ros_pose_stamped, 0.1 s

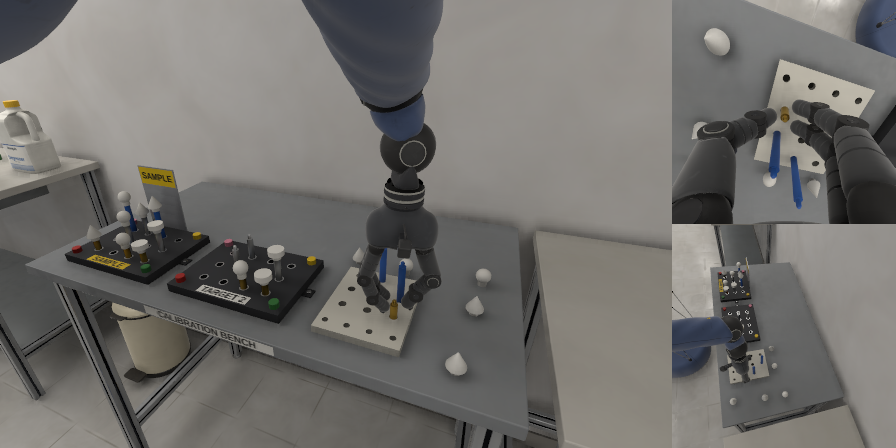R 594 -678 66, 0 1 -100, -26 97 1, 18, tips 0 -21 177, 15 20 178, -15 20 178. Base. Camera 101 -799 462, 81 38 -45, 42 -91 -2
pose: {position: {x: 0.5937, y: -0.6775, z: 0.0665}, orientation: {x: -0.129, y: 0.992, z: 0.005, w: 0.000}}
gripper: {position: 0.0183}
thumb: {thumb_x: 0.0000, thumb_y: -0.0210, thumb_z: 0.1766}
index: {index_x: 0.0152, index_y: 0.0197, index_z: 0.1780}
middle: {middle_x: -0.0152, middle_y: 0.0199, middle_z: 0.1784}
base: {forward: 0.0000, left: 0.0000, turn_left: 0.000}

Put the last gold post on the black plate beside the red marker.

pose: {position: {x: 0.5936, y: -0.6782, z: 0.0485}, orientation: {x: -0.129, y: 0.992, z: 0.004, w: 0.001}}
gripper: {position: 0.0126}
thumb: {thumb_x: 0.0000, thumb_y: -0.0170, thumb_z: 0.1766}
index: {index_x: 0.0152, index_y: 0.0157, index_z: 0.1780}
middle: {middle_x: -0.0152, middle_y: 0.0149, middle_z: 0.1784}
base: {forward: 0.0000, left: 0.0001, turn_left: 0.000}
